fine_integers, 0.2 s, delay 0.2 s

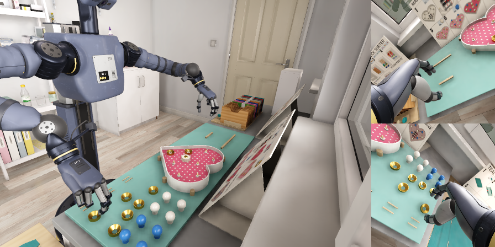R 431 -415 67, -1 -1 -100, 100 -7 -1, 55, tips 15 12 125, 24 82 126, 6 81 126, -10 40 66, -21 39 59. L 521 245 142, 0 0 -100, -99 16 0, 56, tips 15 -11 124, 24 -82 126, 6 -82 125, -10 -40 66, -22 -39 59. Base. Camera 804 -717 489, -35 85 -39, 92 40 6
43072,-41489,6677,23004,21392,-125,5454,1452,1191,12474,2425,8158,12591,577,8131,12563,-979,4002,6566,-2146,3921,5940,52111,24540,14232,-20305,23941,71,5593,1543,-1121,12430,2359,-8186,12558,640,-8241,12536,-1016,-4042,6600,-2158,-3861,5923,0,0,0

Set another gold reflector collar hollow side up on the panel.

43038,-41656,5759,23007,21387,-135,4881,1452,1691,12474,2325,7658,12591,677,7631,12563,-980,4005,6581,-2112,3933,5897,52127,24468,14233,-20310,23943,59,5578,1550,-1129,12432,2409,-8194,12559,635,-8184,12533,-1021,-4065,6591,-2104,-3866,5936,0,0,-6
